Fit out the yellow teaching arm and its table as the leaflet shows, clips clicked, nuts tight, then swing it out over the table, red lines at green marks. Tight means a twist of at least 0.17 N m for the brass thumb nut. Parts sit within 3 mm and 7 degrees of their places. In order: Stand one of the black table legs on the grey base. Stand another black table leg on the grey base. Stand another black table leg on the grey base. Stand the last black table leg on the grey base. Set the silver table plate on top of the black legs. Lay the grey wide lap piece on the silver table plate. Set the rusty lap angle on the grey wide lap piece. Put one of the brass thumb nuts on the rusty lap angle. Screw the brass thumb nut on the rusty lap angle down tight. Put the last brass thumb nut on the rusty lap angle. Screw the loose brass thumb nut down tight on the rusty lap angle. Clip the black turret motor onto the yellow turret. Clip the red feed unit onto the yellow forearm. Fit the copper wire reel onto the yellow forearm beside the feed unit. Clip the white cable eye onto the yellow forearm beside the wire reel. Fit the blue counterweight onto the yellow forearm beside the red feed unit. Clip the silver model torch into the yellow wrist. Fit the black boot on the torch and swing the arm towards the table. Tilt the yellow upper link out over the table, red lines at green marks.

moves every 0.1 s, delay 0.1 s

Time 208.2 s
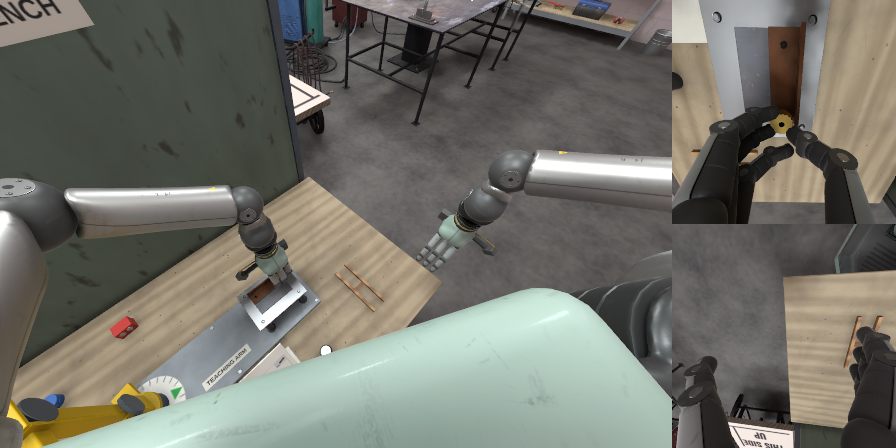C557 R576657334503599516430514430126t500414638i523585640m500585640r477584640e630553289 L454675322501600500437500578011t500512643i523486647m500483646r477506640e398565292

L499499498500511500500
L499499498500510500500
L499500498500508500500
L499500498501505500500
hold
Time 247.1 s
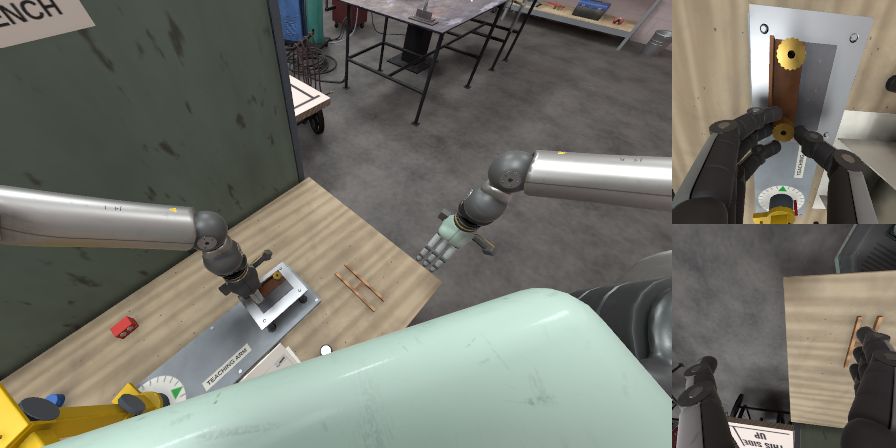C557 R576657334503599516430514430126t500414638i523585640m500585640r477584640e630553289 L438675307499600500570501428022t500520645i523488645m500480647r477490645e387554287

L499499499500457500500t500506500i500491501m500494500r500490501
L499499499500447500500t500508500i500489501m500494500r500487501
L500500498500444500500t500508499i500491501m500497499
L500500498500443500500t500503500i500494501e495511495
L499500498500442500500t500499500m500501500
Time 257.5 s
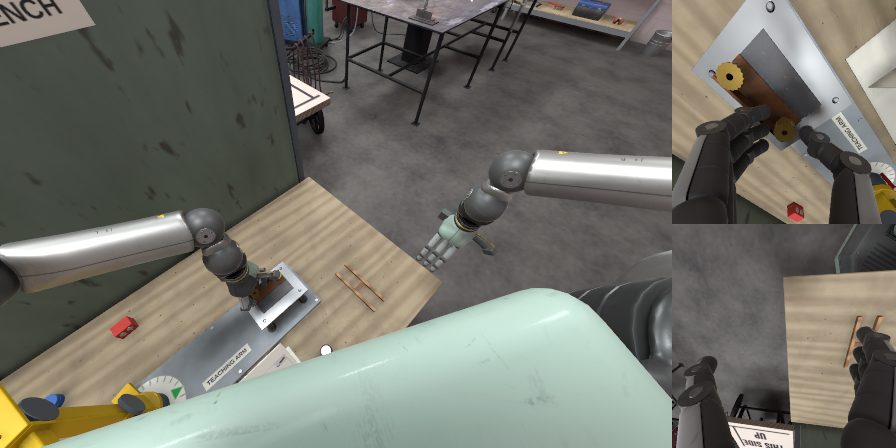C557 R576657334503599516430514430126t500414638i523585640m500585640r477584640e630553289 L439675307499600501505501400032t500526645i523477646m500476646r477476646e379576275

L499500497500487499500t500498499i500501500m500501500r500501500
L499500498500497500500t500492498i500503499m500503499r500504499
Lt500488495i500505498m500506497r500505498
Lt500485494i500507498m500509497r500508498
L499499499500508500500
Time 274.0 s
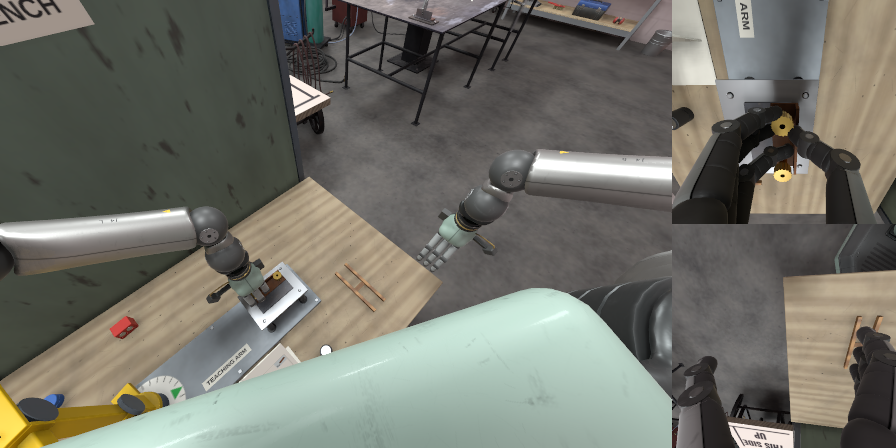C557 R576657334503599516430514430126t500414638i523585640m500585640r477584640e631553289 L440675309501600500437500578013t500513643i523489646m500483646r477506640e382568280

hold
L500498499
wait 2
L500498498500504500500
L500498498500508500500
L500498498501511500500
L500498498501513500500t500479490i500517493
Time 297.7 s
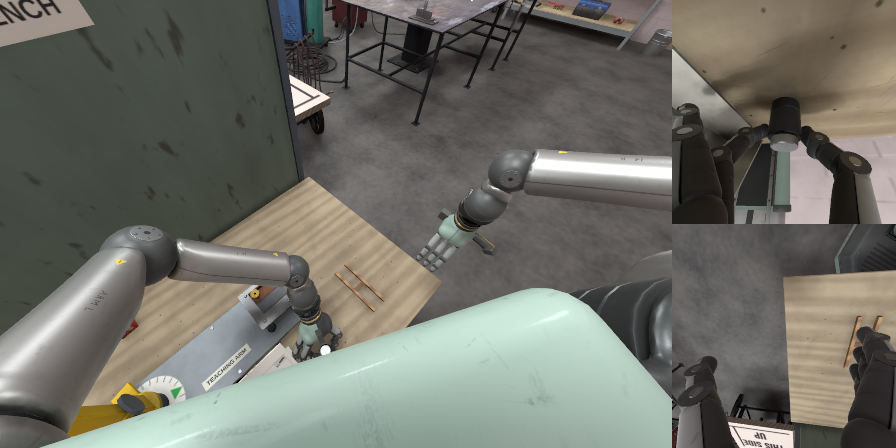C557 R576657334503599516430514430126t500414638i523585640m500585640r477584640e630553289 L489703273522587455590500543030t500525644i523406637m500477646r477406637e418591292

L499490499r500506504
L500483499i500503502
L500479499i500506503r500503502
L499479499r500502501
L499482499
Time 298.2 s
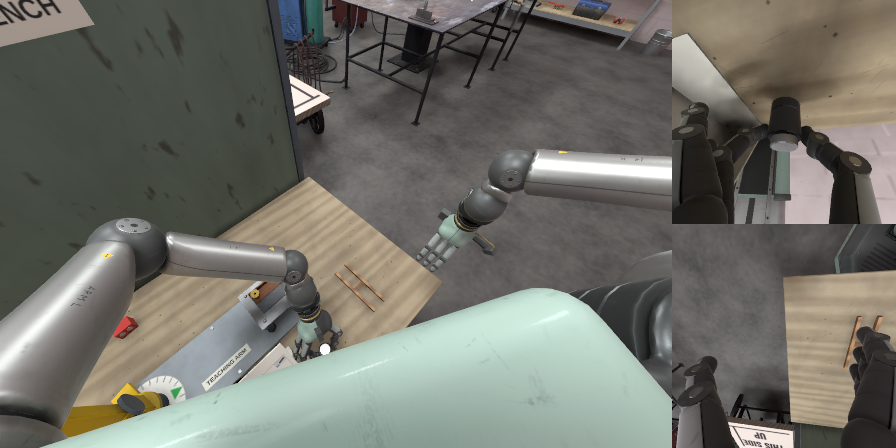C557 R576657334503599516430514430126t500414638i523585640m500585640r477584640e630553289 L489695273522587455590500543030t500525644i523414641m500477646r477413641e416588293

L500489499500500500500i500505502r500502501
Li500505503r500502501
L499499498
Li500503501r500503501
L498497499
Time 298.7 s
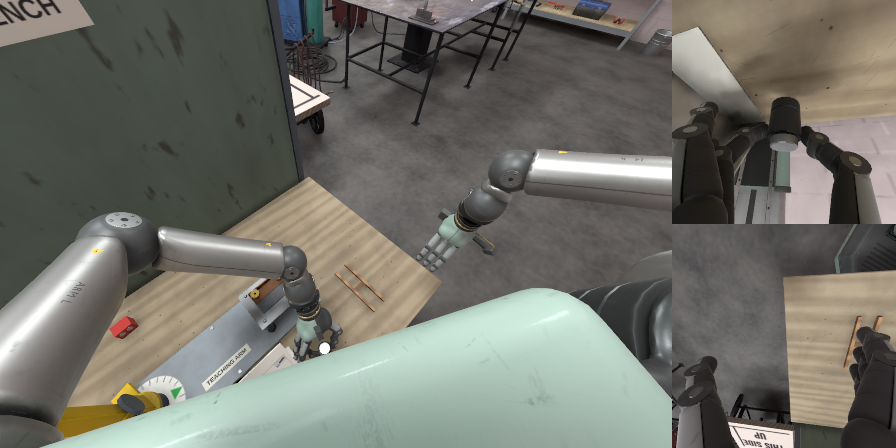C557 R576657334503599516430514430126t500414638i523585640m500585640r477584640e630553289 L489691273522587455590500543030t500525644i523421645m500477646r477416642e414585294

L493486504502498500500r500503501
L486474511504496500500r500504502
L474466516508494499500
L463462519511491498500
L454463519512490498500
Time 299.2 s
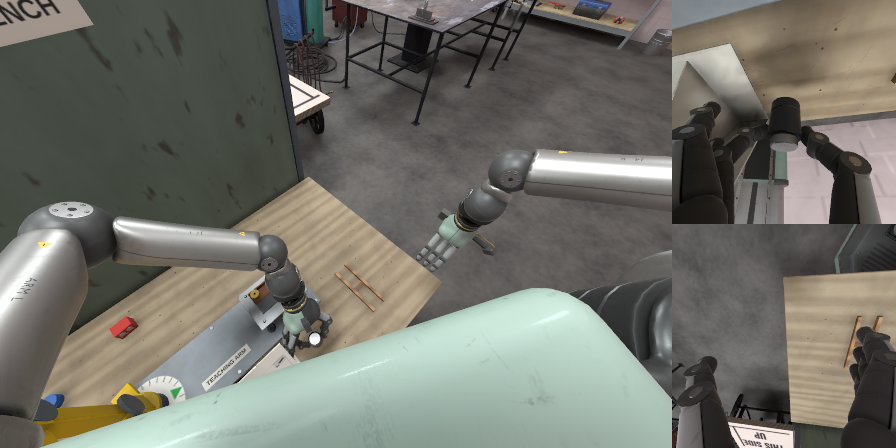C557 R576657334503599516430513430126t500414638i523585640m500585640r477584640e630553289 L481680278525590465587495550030t500525644i523422645m500477646r477421645e403577292

L450467516511490497500
L448472513510490497500
L444476512509489497500e446472448
L442480509508489497500
L441483506507489497500
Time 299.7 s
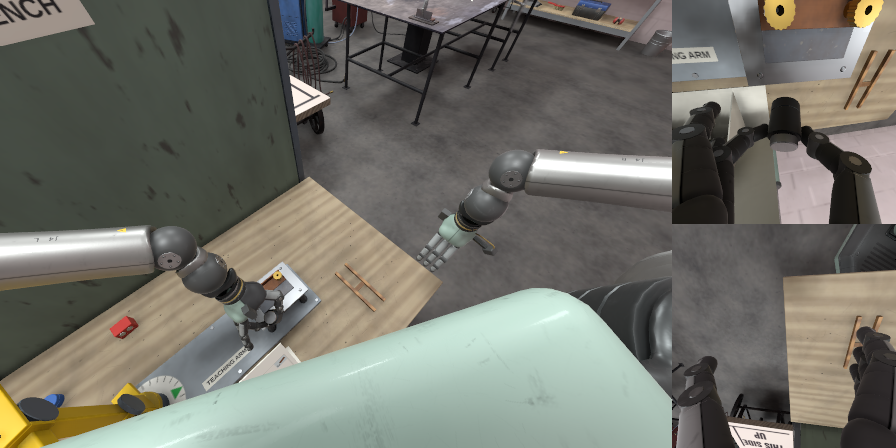C557 R576657334503599516430514430126t500414638i523585640m500585640r477584640e631553289 L453663288535593490574479564030t500525644i523422645m500477646r477422645e372560271

L439487502505490497500
L437490500504490496500
L438493497503489496500
L437495495502489497500e489494441
L439497491500491497500
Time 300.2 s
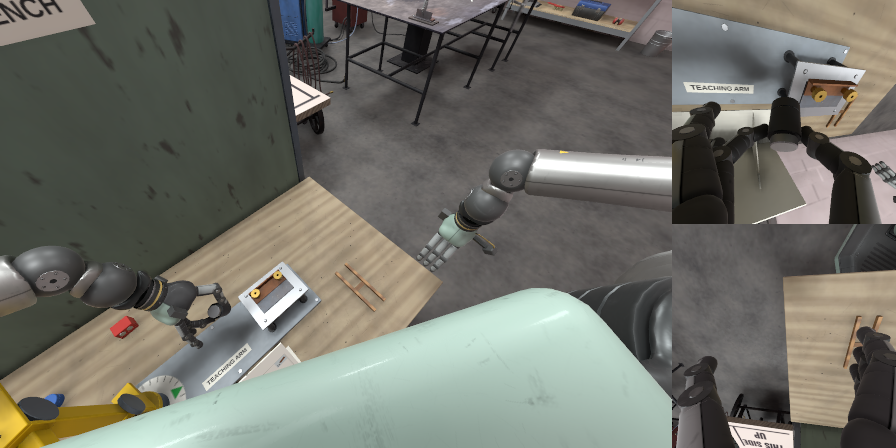C557 R576656335503599516430514430126t500414638i523585640m500585640r477584640e631553289 L419658289542591506558468575030t500525644i523422645m500477646r477422645e354555234

L438499488498491497500
L440501484496491497500
L441503480495491497500
L443505475493492498500
L445506470491493499500
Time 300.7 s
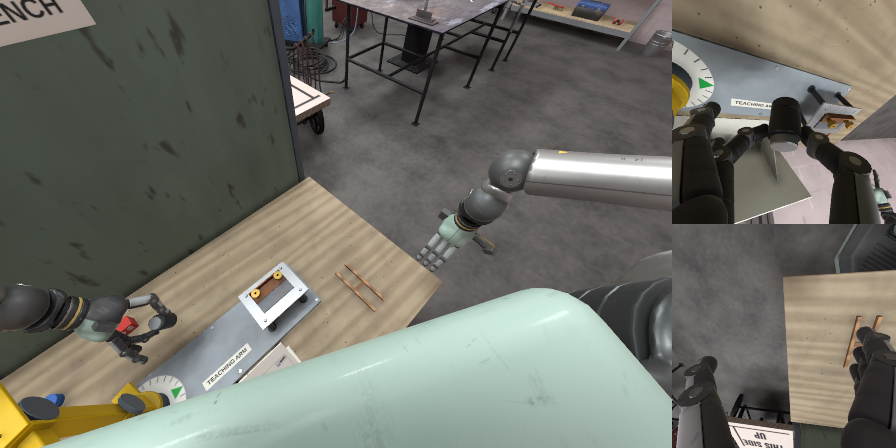C557 R576657335503599516430514430126t500414638i523585640m500585640r477584640e631553289 L386658281546588508542470586030t500525644i523422645m500477646r477422645e353554212

L451508466489495499500
L456510460487496500500
L465512455486497501500
L474513453485498502500
L486514457488498502500
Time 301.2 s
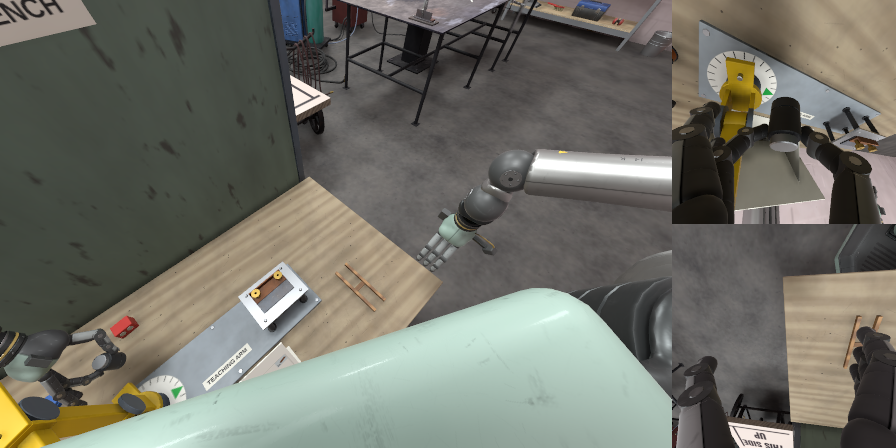C557 R576657335503599516430514430126t500414638i523585640m500585640r477584640e631553289 L362664260547588493533490594030t500525644i523422645m500477646r477422645e353555210

L495515463491499501500
L500515473
L502513486498500501500
L502507494
hold
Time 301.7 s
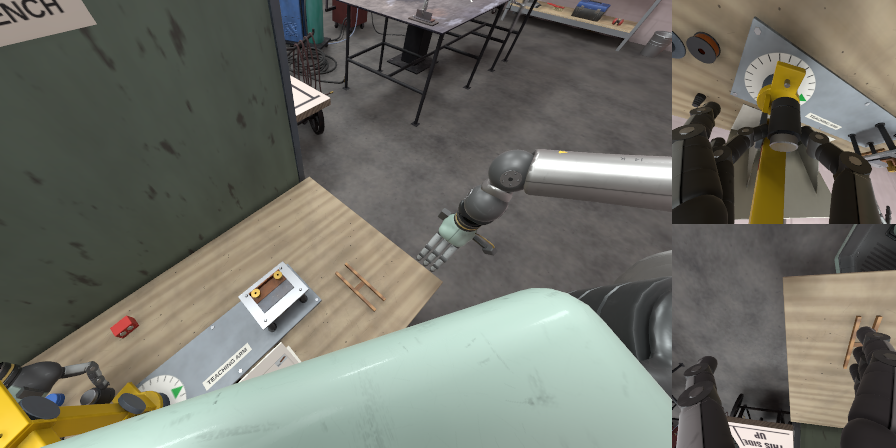C557 R576657335503599516430514430126t500414638i523585640m500585640r477584640e631553290 L359672246546587483532501595030t500525644i523422645m500477646r477422645e353557210

L501499500
hold
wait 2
L501499500
L502499500
hold
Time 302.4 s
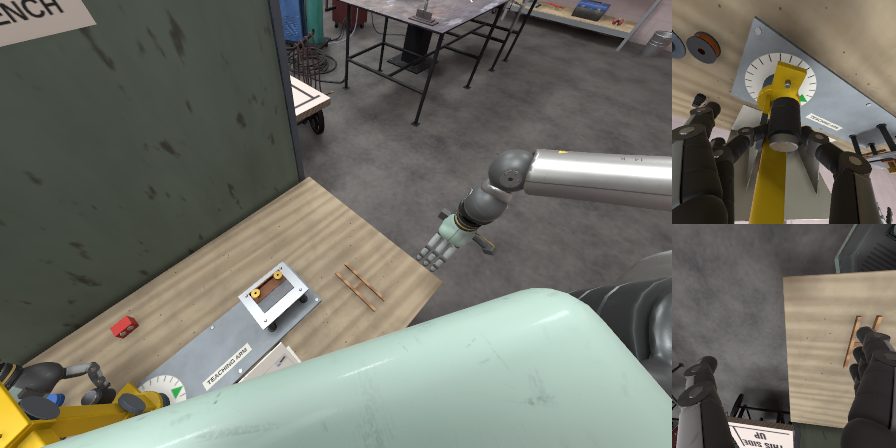C557 R576657335503599516430514430126t500414638i523585640m500585640r477584640e631553290 L359672246546587483532501595030t500525644i523422645m500477646r477422645e353557210

hold
hold
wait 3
L500504499501500500500
L500510499
L500515499
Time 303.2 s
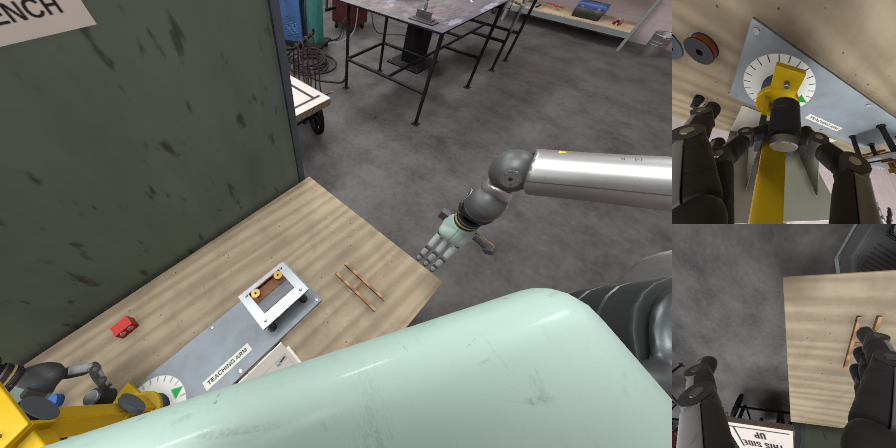C557 R576657335503599516430514430126t500414638i523585640m500585640r477584640e631553290 L359674246546587484532500595030t500525644i523422645m500477646r477422645e353558210

L501517499e500510510
L501514499
L501510498500500500500
L500506500
L501505499
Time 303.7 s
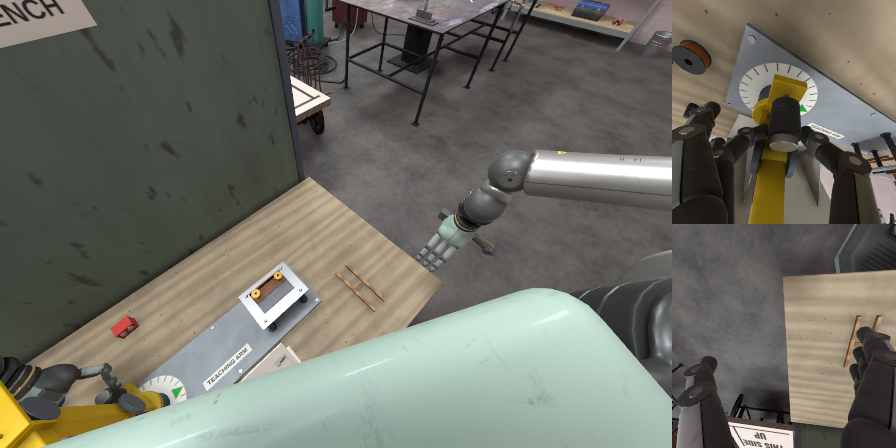C557 R576657335503599516430514430126t500414638i523585640m500585640r477584640e631553290 L359682246546587484532500595030t500525644i523422645m500477646r477422645e354562214

L502503498t500473489m500541478r500501500
L502503498
L501503499
L501503500
hold
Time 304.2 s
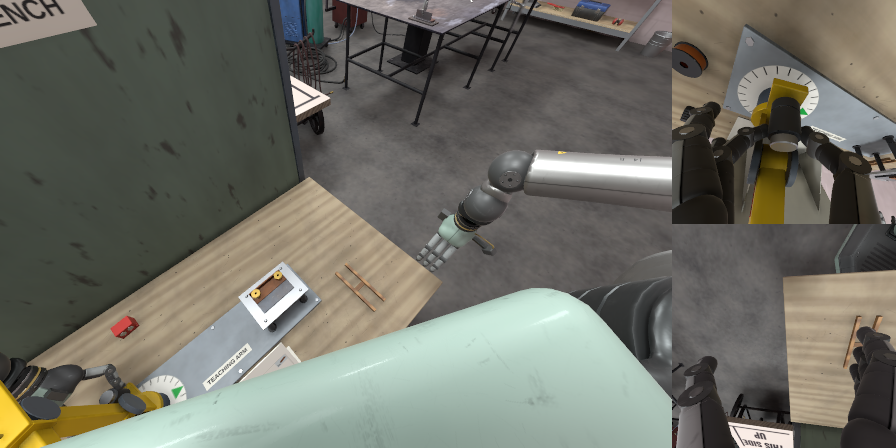C557 R576657335503599516430514430126t500414638i523585640m500585640r477584640e631553290 L360684246546587484532500595030t500525644i523422645m500477646r477423645e354563216

L500500499
L500499499
hold
L501499499
L501503499
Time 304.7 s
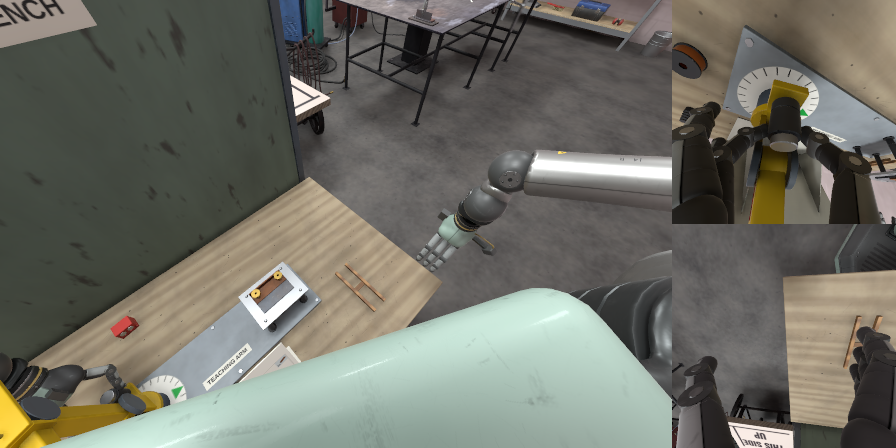C557 R576657335503599516430514430126t500414638i523585640m500585640r477584640e631553290 L360685246546587484532500595030t500525644i523422645m500477646r477423645e354563216

L501508499
L501510500
L500509499
L500509499
hold
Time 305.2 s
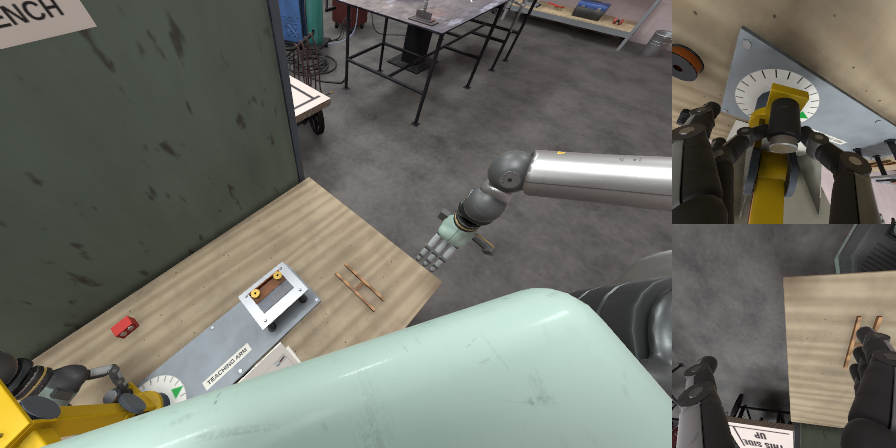C557 R576657335503599516430514430126t500414638i523585640m500585640r477584640e630553290 L359687246546587484532500595030t500525643i523422645m500477645r477423645e353565218

hold
hold
L500505498
L500501498
L500499499
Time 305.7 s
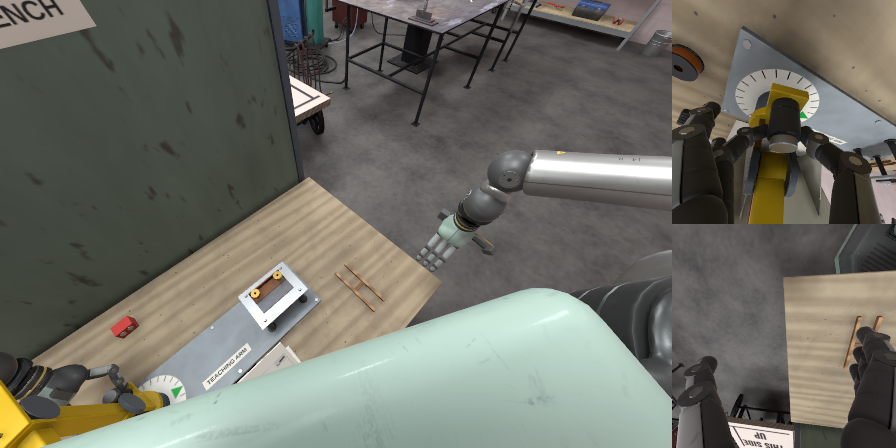C557 R576657335503599516430514430126t500414638i523585640m500585640r477584640e630553290 L359687246546587484532500595030t500525643i523422645m500477645r477423645e353565218

L500496499
L500495499
L500495499
hold
Lt500472488m500540479
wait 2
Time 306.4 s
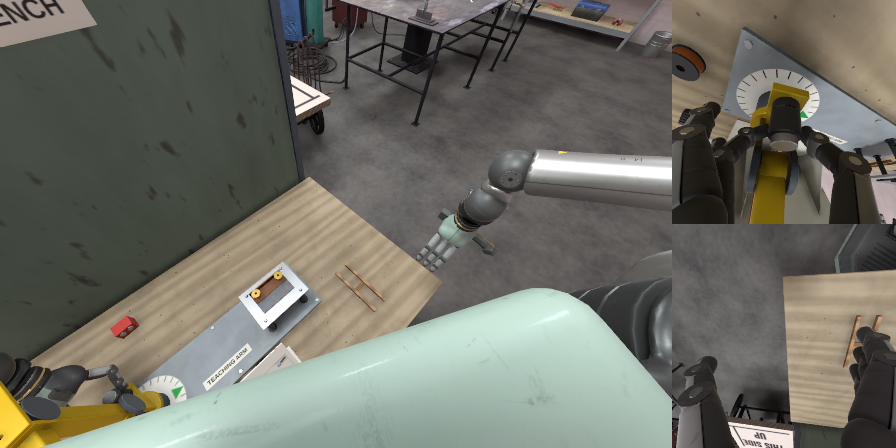C557 R577657335503599516430514430126t500414638i523585640m500585640r477584640e631553289 L360686245546587484532500595030t500525644i523422645m500477646r477423645e354564217

L501497499t500485495m500522492
L501499499t500501500m500501500
Lm500499500
hold
Lt500500499
L500499499t500501500i500498499m500499500r500498499
L500494499t500505500i500497499m500495500r500497499
L501488499t500509501i500487493m500490500r500487493
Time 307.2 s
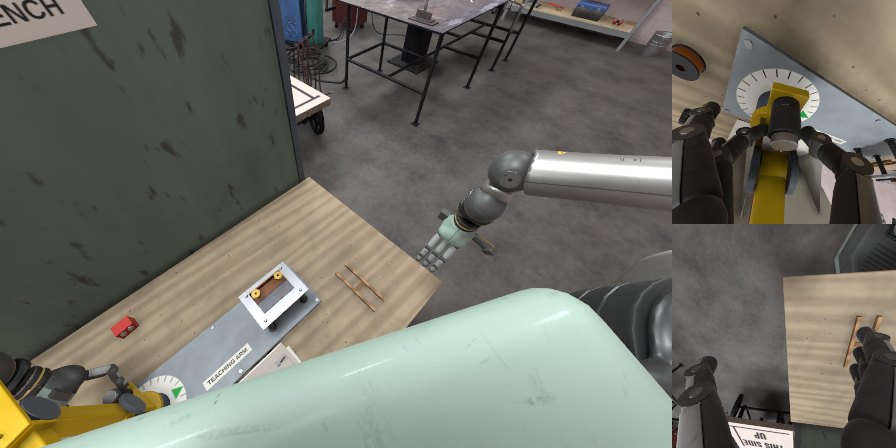C557 R576657335503599516430514430126t500414638i523585640m500585640r477584640e631553290 L360686246546587484532500595036t500528644i523422645m500475647r477422645e354564217

L501480500i500483490m500493500r500483491
L500473500t500504500i500484490r500484490
L500473499t500501500i500488491r500488491
L501477499i500493494r500492494
L501486500i500495496
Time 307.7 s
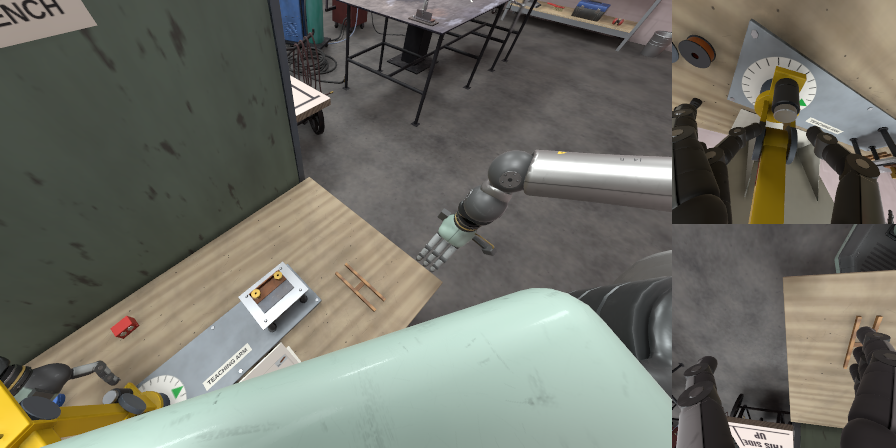C557 R576657335503599516430514430126t500414638i523585640m500585640r477584640e631553290 L360675246546587484532500595051t500536645i523403633m500467647r477403634e353559210

L501495500r500497497
hold
hold
L496498506499495504500t500503500m500497500
L492497514498489509500
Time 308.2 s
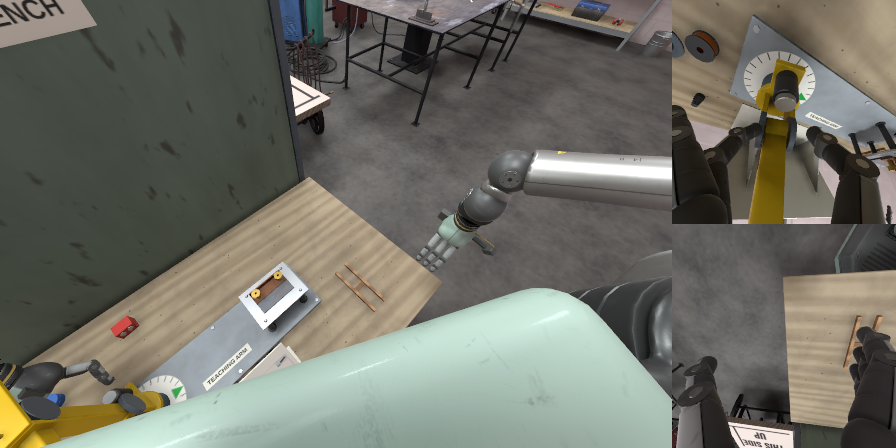C557 R576657335503599516430514430126t500414638i523585640m500585640r477584640e631553290 L360672246546587484532500595051t500536645i523397629m500467647r477398629e354559209

L487502524497483514500t500502500
L483508531495479518500
L482513535494477520500
L482515534494476521500
L482516534494476522500e500506536
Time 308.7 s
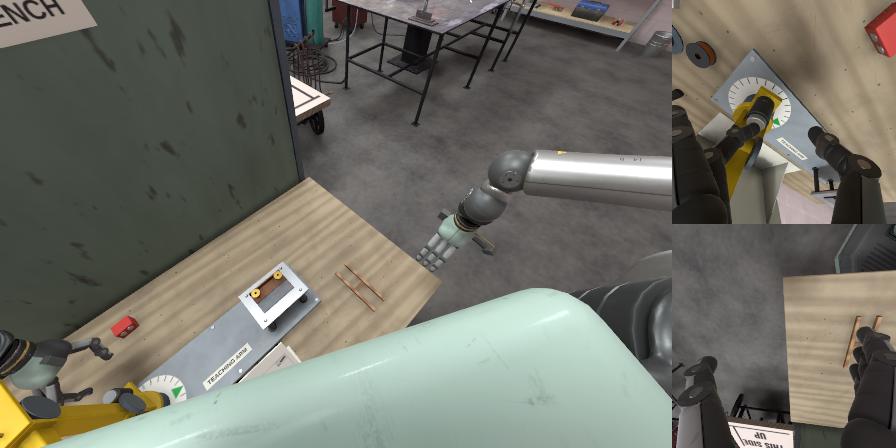C557 R576657335503599516430514430126t500414638i523585640m500585640r477584640e631553290 L351675260526596489498512599056t500538645i523397629m500464647r477398629e353559214

L483516533494476522500
L483515532494476522500
L483517531494477521500
L481518531494478521500
L481519530494480520500
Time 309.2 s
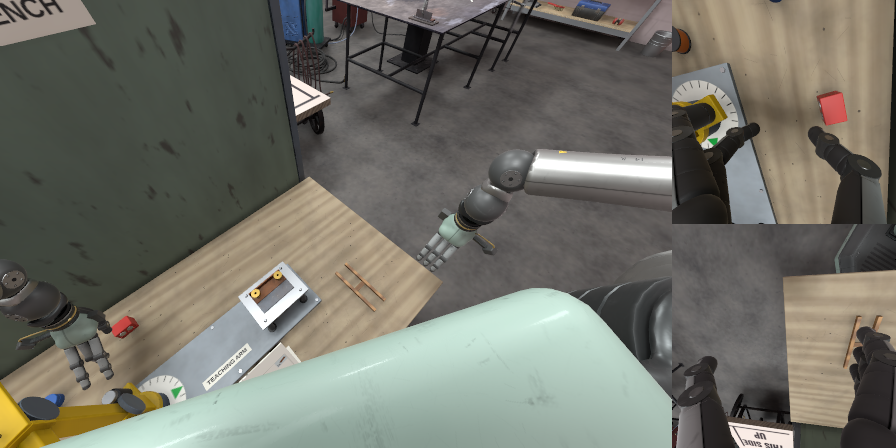C557 R576656335503599516430514430126t500414638i523585640m500585640r477584640e631553289 L341684278493598481450513585056t500538645i523397629m500464647r477398629e356565236

L483517526494483517500
L486516521495486514500
L491514512497492509500
L495511504499496506500
L498506500
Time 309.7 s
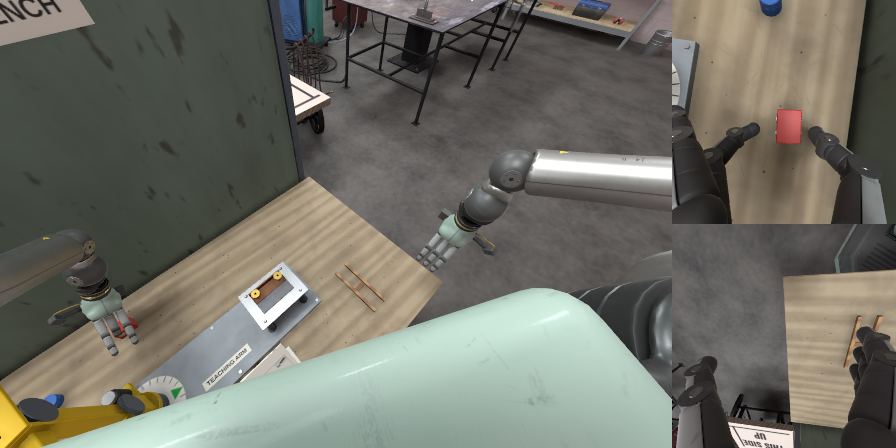C557 R576657334503599516430514430126t500414638i523585640m500585640r477584640e631553288 L332693290474591467425502566056t500538645i523397629m500464647r477398629e371579262

hold
L500499498500500500500
hold
hold
hold
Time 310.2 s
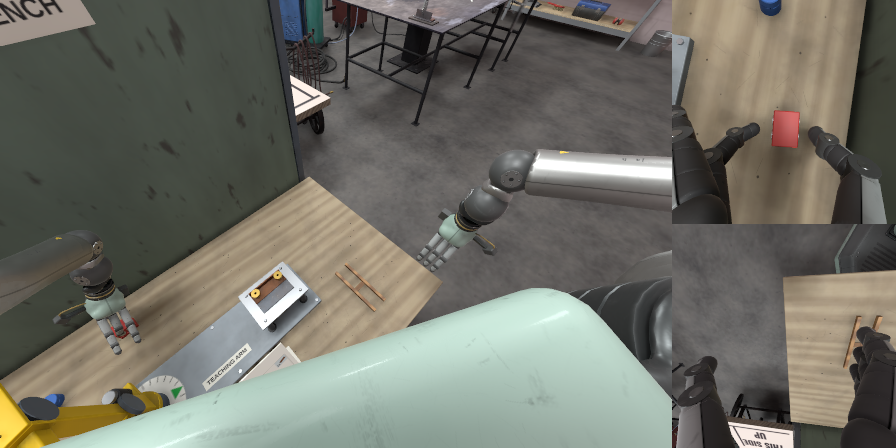C557 R576656334503599516430514430126t500414638i523585640m500585640r477584640e631553289 L331695291472590467424500565056t500538645i523397629m500464647r477398629e373581264

L500499499
hold
hold
L500506499
L499512499t500498500m500502500
L499515499t500495500m500505500
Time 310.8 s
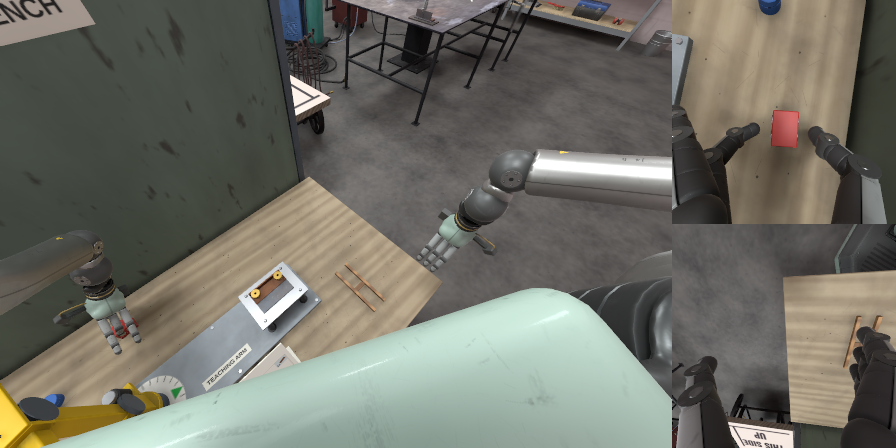C557 R576657334503599516430514430126t500414638i523585640m500585640r477584640e631553289 L331696291472590467424500565056t500538645i523397629m500464647r477398629e374582265

L500515499t500492500m500508500
L500515499t500489500m500510500
L500512499t500488500m500512500
L501506498t500496499m500506499r500500501
L501501499t500488497i500502502m500519494r500503503
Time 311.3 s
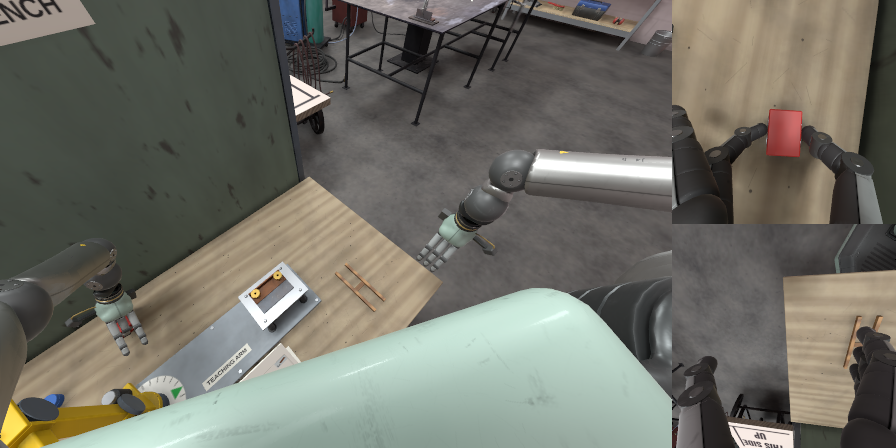C557 R576657334503599516430514430126t500414638i523585640m500585640r477584640e631553289 L330704291472590466424500565036t500528645i523397629m500474647r477398629e382591269

Lt500478491i500505504m500534484r500506505
Lt500472488i500507506m500541478r500506505
Li500506505m500540479r500506505
Lt500472488i500506505m500541478r500506505
L501495498i500507505m500541479r500507505
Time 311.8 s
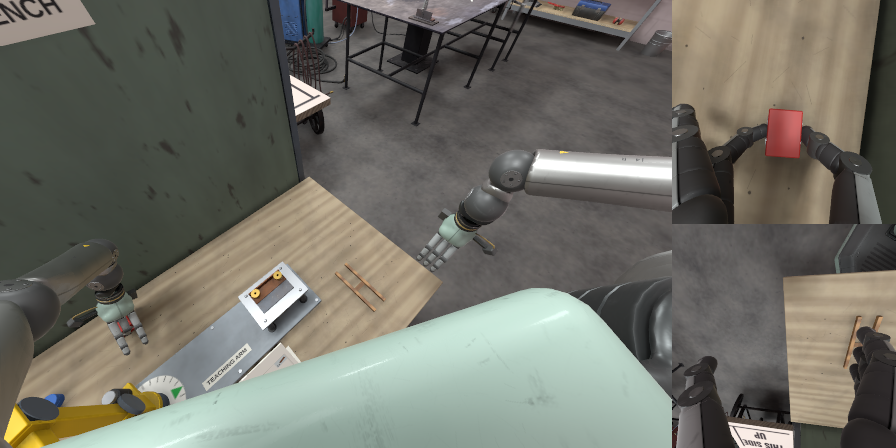C557 R576657334503599516430514430126t500414638i523585640m500585640r477584640e631553289 L330704292472590467424500565032t500526644i523403634m500476646r477404634e382591269

L501490498r500507505
L499483498r500506504
L500478499i500503502r500506503
L500477499i500504502r500503502
L501481498r500503502
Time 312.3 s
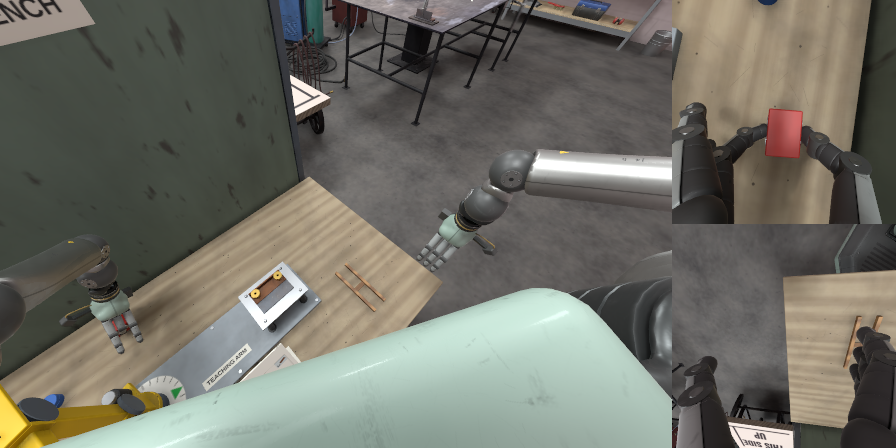C557 R576657334503599516430514430126t500414638i523585640m500585640r477584640e631553289 L330698291472590467424500565032t500525644i523411640m500476646r477413641e376584266

L501489499i500503502r500504502
Li500504502r500501500
Lr500501500
Li500502501r500502501
L500498497i500502501r500504502
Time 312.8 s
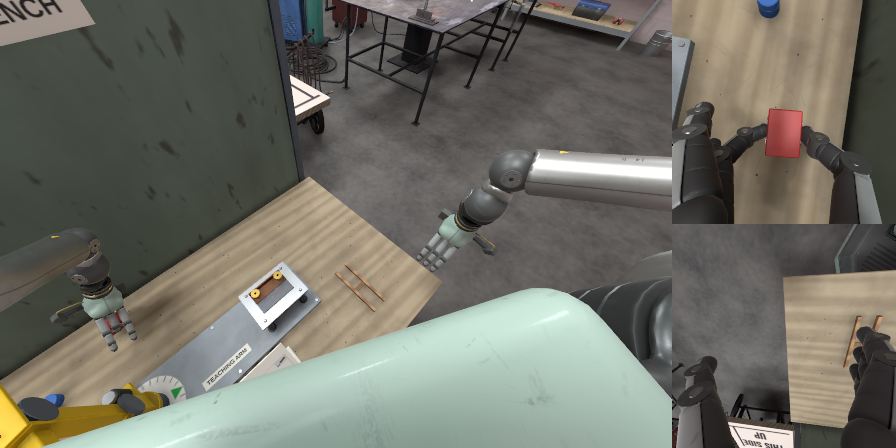C557 R576657334503599516430514430126t500414638i523585640m500585640r477584640e631553289 L330693291472590467424500565032t500525644i523418643m500476646r477417643e372580264

L497489488502497500500
L492479478504493500500
L486474462507486499500
L483473451511480498500e467471438
L482471445513477498500e472470427
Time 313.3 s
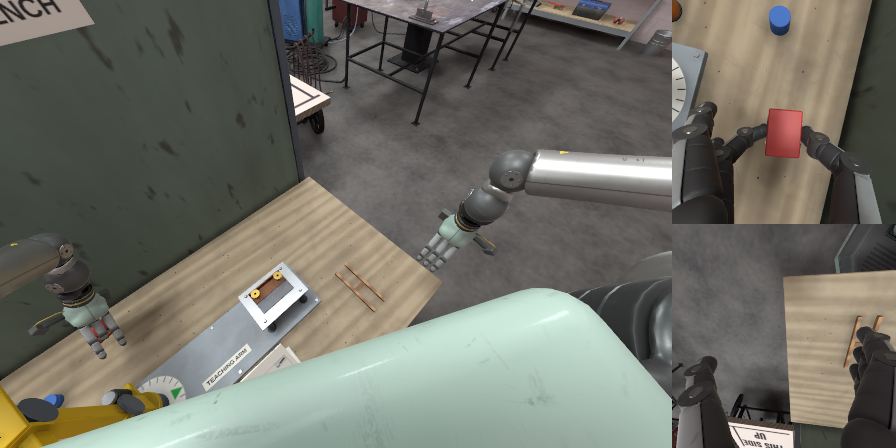C557 R576657334503599516430514430126t500414638i523585640m500585640r477584640e631553288 L327686282476592469417497556032t500525644i523419644m500476646r477420645e362573251

L485470446513476497500e482473426
L487468446512475496500
L489466448511474495500
L492463451510474494500
L494460450510473493500
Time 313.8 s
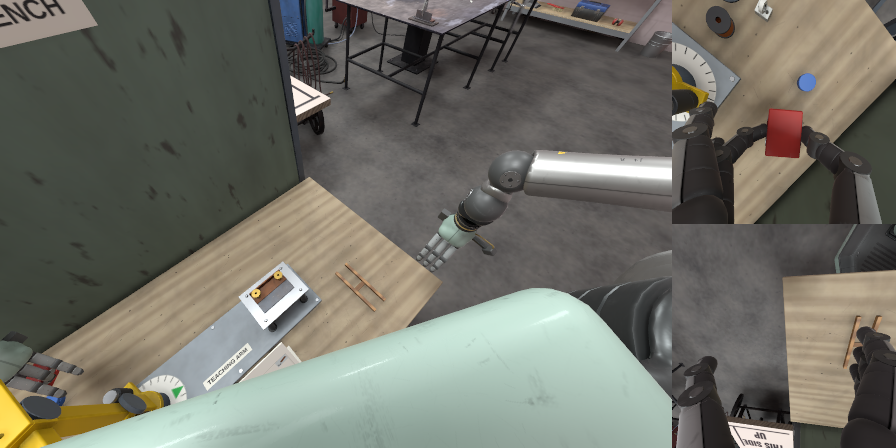C557 R577657335503599516430514430126t500414638i523585640m500585640r477584640e631553290 L319670254493598484401494512031t500525644i523419644m500476646r477421645e354559212

L497457453508472492500
L501454456507472490500
L506452461505473489500
L510452467503474489500e513485474
L514456475501478490500e510475483
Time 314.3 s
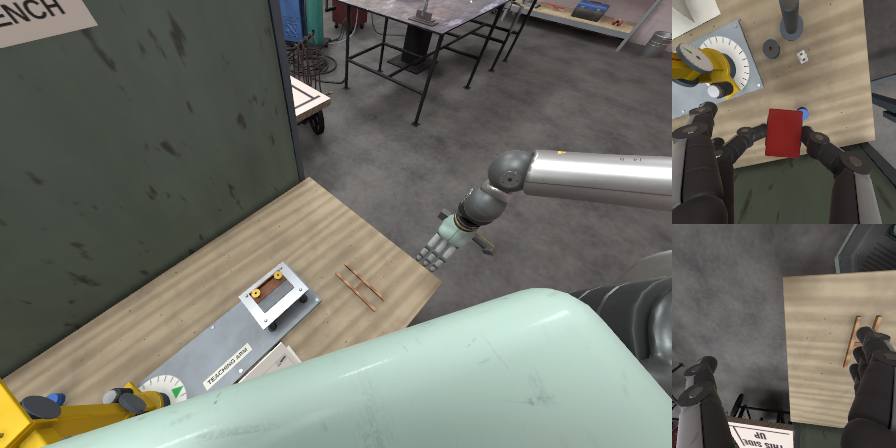C557 R576657335503599516430514430126t500414638i523585640m500585640r477584640e631553290 L319647230513599501409512460031t500525644i523419644m500476646r477421645e360551183

L516459482499482491500e508470490
L518461488497485492500e507468495
L524458491496485492500e509460498
L531454494494485491500e513454499
L538454500491487492500e514454503
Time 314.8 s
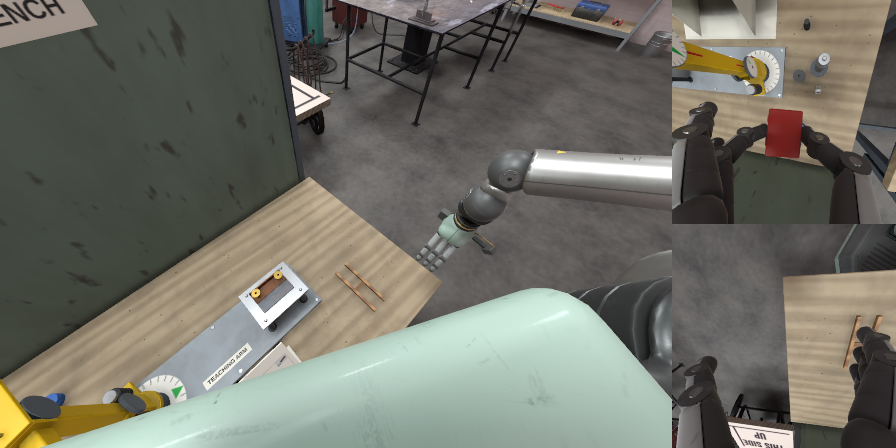C557 R576657335503599516430514430126t500414638i523585640m500585640r477584640e631553290 L328623220528596506432524431031t500525644i523419644m500476646r477421645e366533176

L542456507489489494500e514455508
L545461514488493496500e514456514
L548467519488496496500e515455521
L549474523488498497500e514457528
L547481525488499498500e514461532
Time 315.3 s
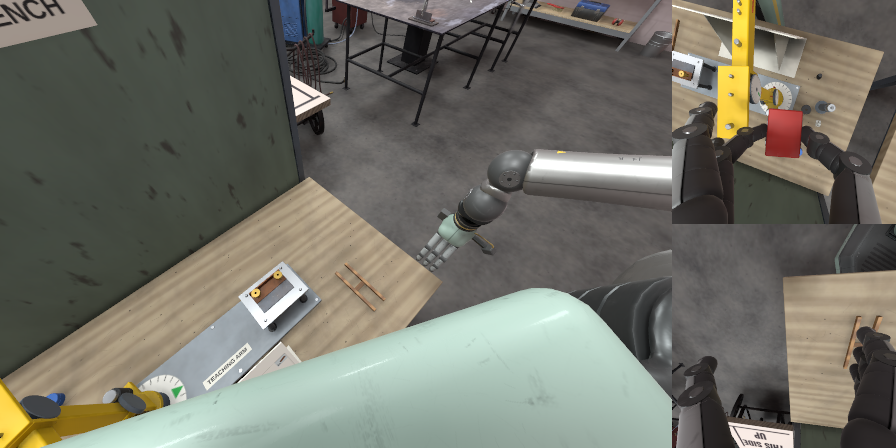C557 R576657335503599516430514430126t500414638i523585640m500585640r477584640e631553290 L351601225536593492448514416031t500525644i523419644m500476646r477421645e374507182

L542490524491499499500e511471529
L535498520494498499500e504486518
L524505513e497500507
L512510507
L504508503
